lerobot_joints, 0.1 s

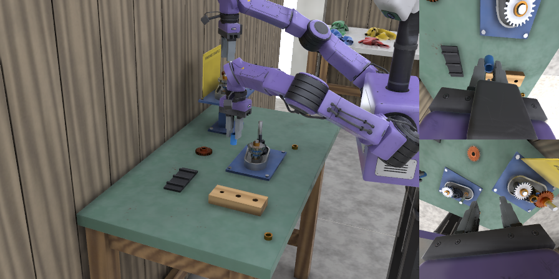R joints 127 13 61 34 70 142 -69, 611 -220 352, 0 0 -100, 51 -86 0, 42. L joints 121 15 64 79 -27 -98 -24, 539 43 162, 0 1 -100, -95 31 0, 21. Torso joints 714. Base. Camera 337 1485 807, 17 -89 -42, -98 -20 2
{"right_j1.pos": 127.0, "right_j2.pos": 13.4, "right_j3.pos": 60.8, "right_j4.pos": 33.5, "right_j5.pos": 70.4, "right_j6.pos": 141.9, "right_j7.pos": -68.8, "right_grip.pos": 45, "left_j1.pos": 121.3, "left_j2.pos": 15.1, "left_j3.pos": 63.7, "left_j4.pos": 78.9, "left_j5.pos": -27.5, "left_j6.pos": -97.6, "left_j7.pos": -24.1, "left_grip.pos": 22, "t1.pos": 714.0, "forward.pos": 0.0, "left.pos": 0.0, "turn_left.pos": 0.0}

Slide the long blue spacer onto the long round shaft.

{"right_j1.pos": 126.9, "right_j2.pos": 13.1, "right_j3.pos": 60.3, "right_j4.pos": 33.1, "right_j5.pos": 70.2, "right_j6.pos": 142.3, "right_j7.pos": -69.0, "right_grip.pos": 45, "left_j1.pos": 124.4, "left_j2.pos": 6.9, "left_j3.pos": 66.0, "left_j4.pos": 74.9, "left_j5.pos": -21.0, "left_j6.pos": -100.9, "left_j7.pos": -17.3, "left_grip.pos": 18, "t1.pos": 715.1, "forward.pos": 0.0, "left.pos": 0.0, "turn_left.pos": 0.0}
